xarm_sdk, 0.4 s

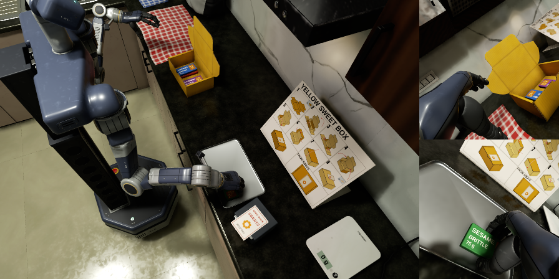R 386 -477 19, 0 0 -100, 99 -13 0, 52, tips 15 12 125, 21 80 125, 4 80 126, -12 81 122, -27 82 110. L 397 379 193, 54 -29 -79, -70 37 -61, 96, tips 15 12 123, 21 -105 124, 4 -106 126, -13 -107 122, -28 -105 102. Base. Camera 114 -841 1067, 25 48 -84, 89 -46 0
right.set_servo_cartesian([386.0, -477.3, 18.9, 179.8, 0.1, 82.5])
right.set_gripper_position(465)
right.move_thumb(14.8, 12.5, 124.6)
right.move_index(21.0, 79.6, 125.4)
right.move_middle(3.9, 80.3, 125.6)
right.move_ring(-12.0, 80.6, 121.9)
right.move_little(-27.2, 82.4, 110.0)
left.set_servo_cartesian([396.6, 378.9, 193.0, -142.1, -0.1, -117.9])
left.set_gripper_position(850)
left.move_thumb(14.9, 12.3, 122.9)
left.move_index(21.0, -105.4, 124.3)
left.move_middle(4.2, -106.2, 125.6)
left.move_ring(-12.8, -106.8, 121.7)
left.move_little(-28.3, -104.6, 102.1)
base.move(0.0, 0.0, 0.0)

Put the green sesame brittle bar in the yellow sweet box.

right.set_gripper_position(292)
right.move_thumb(16.0, 29.4, 122.4)
right.move_index(21.1, 69.9, 124.5)
right.move_middle(3.8, 74.1, 124.9)
right.move_ring(-12.0, 75.6, 122.0)
right.move_little(-27.2, 74.4, 109.0)
left.set_servo_cartesian([396.6, 378.9, 193.1, -142.1, -0.1, -117.9])
left.move_thumb(14.9, 11.9, 123.0)
left.move_index(20.9, -105.5, 124.4)
left.move_middle(4.3, -106.4, 125.6)
left.move_little(-28.4, -104.6, 102.5)
base.move(0.0, 0.1, 0.0)
